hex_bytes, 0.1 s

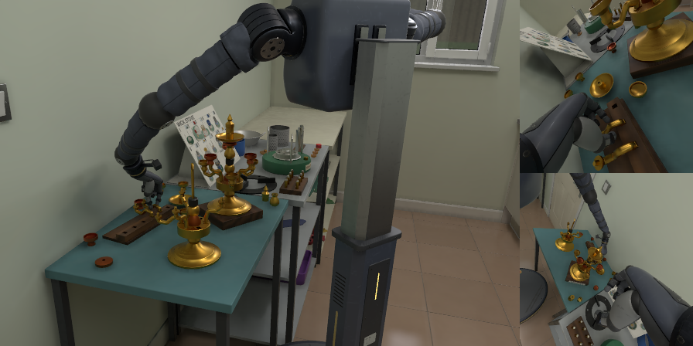R 182 167 1543, 0 100 0, -96 0 -28, 25, tips 15 19 124, 15 74 125, 6 44 74, -10 40 66, -21 40 59. L -349 604 1376, 0 100 -8, -41 -7 -91, 9, tips 15 -30 125, 15 -64 125, 7 -43 74, -10 -41 65, -21 -39 59. Base. Camera 656, 1 33 94, 100 -3 0

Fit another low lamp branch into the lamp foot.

800800800800800800BF5800800800800800800800800800800800800800800800800800800800800800FC97FF7D880080881E801800800800800800800800800800800800800
